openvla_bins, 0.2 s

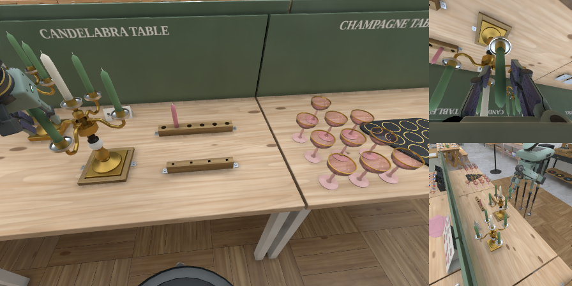R -409 -52 460, -25 30 92, -88 32 -35, 40. Base. Camera 1353, 0 -71 -70

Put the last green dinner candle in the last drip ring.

137 135 114 128 128 128 85 128 128 128
